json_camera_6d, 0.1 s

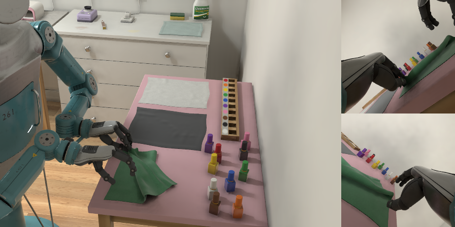R -138 174 1139, 57 74 36, 82 -46 -35, 59, tips 14 10 124, 22 84 126, 4 83 125. L -138 107 1324, 74 62 25, -66 60 45, 0, tips 17 -33 124, 21 -46 124, 4 -42 123. Base. Camera 1560, 3 -86 -51
{"right": {"position": [-0.138, 0.174, 1.139], "rotation": [0.092, -0.495, 0.864, 0.815, -0.461, -0.351], "gripper": 0.059, "thumb": [0.014, 0.010, 0.124], "index": [0.022, 0.084, 0.126], "middle": [0.004, 0.083, 0.125]}, "left": {"position": [-0.138, 0.107, 1.324], "rotation": [-0.129, 0.498, -0.857, -0.658, 0.603, 0.450], "gripper": 0.000, "thumb": [0.017, -0.033, 0.124], "index": [0.021, -0.046, 0.124], "middle": [0.004, -0.042, 0.123]}, "base": [0.000, 0.000, 0.000]}

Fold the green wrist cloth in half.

{"right": {"position": [-0.124, 0.166, 1.140], "rotation": [0.080, -0.499, 0.863, 0.878, -0.374, -0.297], "gripper": 0.059, "thumb": [0.015, 0.010, 0.124], "index": [0.021, 0.083, 0.125], "middle": [0.004, 0.083, 0.125]}, "left": {"position": [-0.138, 0.107, 1.324], "rotation": [-0.129, 0.498, -0.858, -0.658, 0.603, 0.450], "gripper": 0.000, "thumb": [0.020, -0.069, 0.106], "index": [0.017, -0.022, 0.110], "middle": [0.006, -0.034, 0.117]}, "base": [0.000, 0.000, 0.000]}
